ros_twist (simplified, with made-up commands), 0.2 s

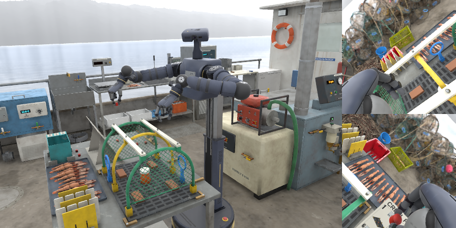R 628 -93 434, 0 -1 -100, 98 19 0, 5, tips 15 33 125, 15 61 125, 7 45 64, -10 42 57, -22 41 52. L 499 312 411, 1 0 -100, -100 8 -1, 38, tips 15 -20 124, 24 -73 125, 7 -73 125, -10 -40 64, -21 -39 57. Base. Camera 1112 1444 829, -48 -83 -29, -86 51 -3

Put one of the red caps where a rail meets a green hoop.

right_twist: {linear: {x: 0.110, y: 0.194, z: -0.078}, angular: {x: 0.01, y: -0.04, z: 0.07}}
right_gripper: {position: 0.000}
right_thumb: {thumb_x: 0.000, thumb_y: 0.000, thumb_z: 0.000}
right_index: {index_x: 0.000, index_y: 0.000, index_z: 0.000}
right_middle: {middle_x: 0.000, middle_y: 0.000, middle_z: 0.000}
right_ring: {ring_x: 0.000, ring_y: 0.000, ring_z: 0.000}
right_little: {little_x: 0.000, little_y: 0.000, little_z: 0.000}
left_twist: {linear: {x: -0.001, y: 0.030, z: 0.010}, angular: {x: -0.01, y: 0.01, z: -0.02}}
left_gripper: {position: 0.038}
left_thumb: {thumb_x: 0.000, thumb_y: 0.000, thumb_z: 0.000}
left_index: {index_x: 0.000, index_y: 0.000, index_z: 0.000}
left_middle: {middle_x: 0.000, middle_y: 0.000, middle_z: 0.000}
left_ring: {ring_x: 0.000, ring_y: 0.000, ring_z: 0.005}
left_little: {little_x: -0.002, little_y: 0.001, little_z: 0.008}
cmd_vel: {linear: {x: 0.000, y: 0.000}, angular: {z: 0.00}}
